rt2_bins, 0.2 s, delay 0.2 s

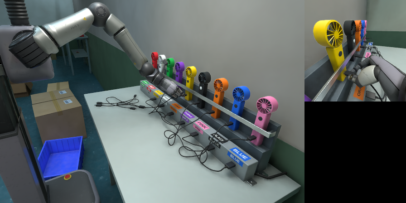R 626 -311 925, 76 -5 -65, -10 -99 -4, 0, tips 12 30 104, 13 49 106, 5 38 53, -8 36 47. Base. Camera 107 -940 1269, 45 78 -43, 87 -49 1

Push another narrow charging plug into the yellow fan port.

0 130 128 128 128 128 128 255 128 127 129 129 127 127 128 128 128 128 128 128 128 128 128
